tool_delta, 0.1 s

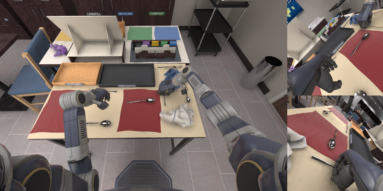R 136 707 474, 0 100 0, -100 0 8, 0, tips 17 38 106, 19 54 107, 7 44 69, -10 40 61, -21 39 55. L -212 593 344, 0 100 0, -25 0 -97, 41, tips 14 -19 124, 21 -75 125, 4 -75 125, -13 -75 122, -28 -77 110. Base. Head 0 56. Camera 706, 0 83 56, 100 0 0

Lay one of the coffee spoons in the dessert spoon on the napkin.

R500500498500500500501t500503499i500498499m500500497r500500498l500501498 L500500500500500500499t500500500m500500500r500500500l500501500 B500500500
